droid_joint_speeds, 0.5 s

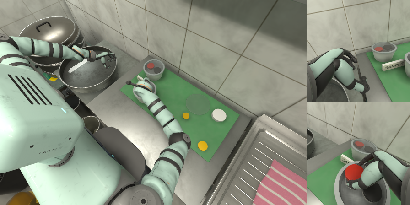R joints 59 6 -59 86 46 -77 105, 450 192 104, -8 49 -87, 99 16 0, 30, tips 13 9 104, 13 67 106, 5 38 53. L joints 46 107 -77 110 28 12 100, 432 416 150, 21 -56 -80, -98 -17 -14, 29, tips 13 -11 91, 13 -68 92, 5 -37 63. Torso joints 312. Base. Camera 129 -221 803, 35 34 -87, 66 -75 -3

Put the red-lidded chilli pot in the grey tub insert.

[-0.06, -0.02, -0.05, -0.08, -0.10, 0.13, -0.04, 0.82, 0.000, 0.000, 0.000, 0.000, 0.000, 0.000, 0.000, 0.000, 0.000, 0.00, 0.00, 0.00, 0.00, 0.00, 0.00, 0.00, 0.64, 0.000, 0.000, 0.000, 0.000, 0.000, 0.000, 0.000, 0.000, 0.000, 0.000, 0.000, 0.000, 0.000]
